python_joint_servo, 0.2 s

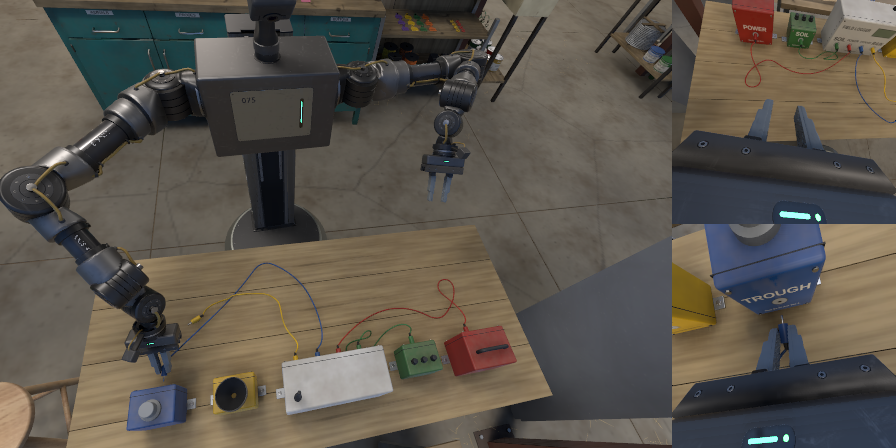R joints 93 44 -122 90 -37 -22 -45, 663 -377 57, 54 -4 -84, -7 -100 0, 13. L joints 83 99 -66 144 -61 -9 -59, 408 434 271, 68 -18 -71, -25 -97 0, 31. Torso joints 731. Camera 872 -89 1020, -48 23 -85, 25 96 12
right.servo_j([1.631, 0.775, -2.135, 1.566, -0.654, -0.384, -0.780])
right.gripper.move(0.013)
left.servo_j([1.451, 1.720, -1.151, 2.513, -1.068, -0.164, -1.022])
left.gripper.move(0.031)
torso.move(0.731)

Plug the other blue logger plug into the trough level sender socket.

right.servo_j([1.625, 0.757, -2.129, 1.515, -0.649, -0.354, -0.797])
right.gripper.move(0.000)
